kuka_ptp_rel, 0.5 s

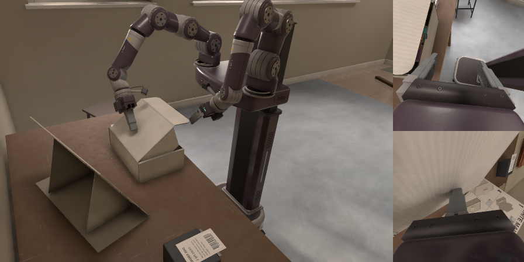R joints -6 60 1 86 -123 -47 138, 525 0 156, -2 61 -79, -5 79 61, 0. L joints 16 -19 81 106 -114 -47 -164, 257 90 182, 3 -68 -73, -100 -5 0, 94. Torso joints 764. Base. Camera 858 954 725, -48 -72 -50, -85 53 5

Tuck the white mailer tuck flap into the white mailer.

R: PTP_REL {A1 -0.01, A2 -0.10, A3 0.03, A4 0.13, A5 0.08, A6 0.06, A7 -0.10}
R: GRIP(0.2)
L: PTP_REL {A1 -27.19, A2 2.03, A3 0.27, A4 -3.86, A5 23.91, A6 5.53, A7 3.69}
